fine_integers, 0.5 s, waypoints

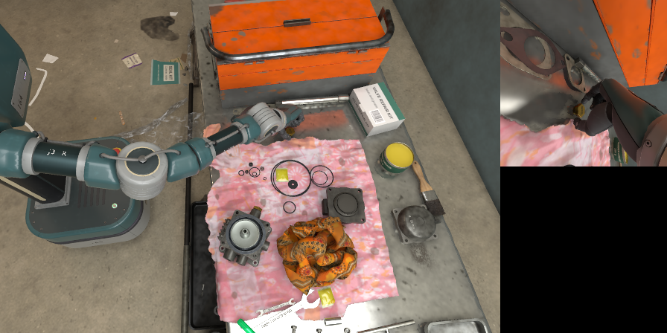R 771 -34 19, 39 -18 -90, 45 89 2, 21, tips 15 22 124, 15 72 125, 7 44 72, -10 40 65, -22 40 58. Camera 553 -514 862, 8 40 -91, 99 -15 2
77055,-3388,1926,6312,26322,-1160,2063,1507,2217,12397,1518,7164,12542,662,4396,7213,-1000,4046,6468,-2196,3979,5800

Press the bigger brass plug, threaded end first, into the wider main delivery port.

76847,-3159,1858,6101,25674,-1441,2044,1528,2242,12401,1516,7151,12539,661,4391,7337,-1003,4018,6534,-2133,3873,5978
